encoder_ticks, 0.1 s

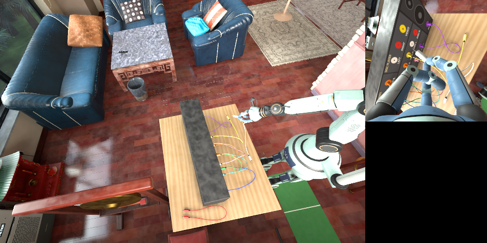R joints 26 -3 130 -121 -2 -73, 454 -221 289, 65 -32 -69, -71 4 -70, 13, tips 0 28 99, 7 5 146, -6 5 146. Torso joints 304. Base. Camera 785 353 1254, 5 -51 -86, -99 6 -9
2346,2017,3524,672,2025,1214,13,0,28,99,7,5,146,-6,5,146,304,0,0,2048

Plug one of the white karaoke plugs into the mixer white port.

2391,2100,3447,600,1907,1262,14,0,28,99,-8,4,138,8,4,139,304,0,0,2048
